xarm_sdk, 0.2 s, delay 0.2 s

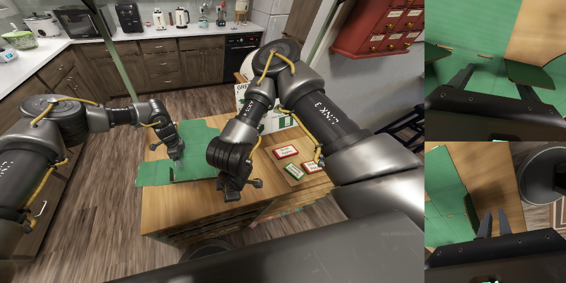R 348 -111 909, 18 0 -98, -98 7 -18, 15. L 575 60 856, -1 -14 -99, 100 -7 0, 90. Base. Head -11 49. Camera 146 -14 1451, 64 -13 -76, -20 -98 0
right.set_servo_cartesian([347.5, -111.2, 909.3, -169.9, 0.5, -93.7])
right.set_gripper_position(116)
left.set_servo_cartesian([574.8, 59.5, 855.9, 179.9, 8.1, 86.0])
left.set_gripper_position(693)
base.move(0.0, 0.0, 0.0)
head.move(-11.4, 48.7)

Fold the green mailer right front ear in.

right.set_servo_cartesian([359.6, -113.4, 862.8, -170.0, 0.1, -93.7])
left.set_servo_cartesian([574.4, 59.7, 844.6, 180.1, 8.1, 86.1])
left.set_gripper_position(695)
base.move(-0.1, 0.0, 0.0)
head.move(-11.3, 48.6)
